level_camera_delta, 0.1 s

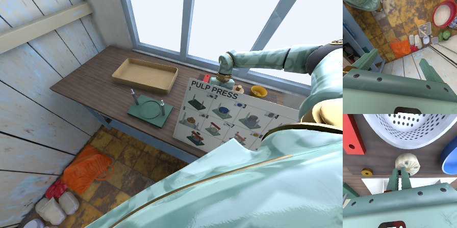R 249 505 407, -5 94 -34, 99 0 -13, 9. L -599 227 -122, 0 100 0, -88 0 -47, 110. Base. Head -28 58. Camera 557, 0 85 53, 100 0 0

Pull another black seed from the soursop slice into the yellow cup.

R500492501496500500499 L500500500 B500500500 E501500
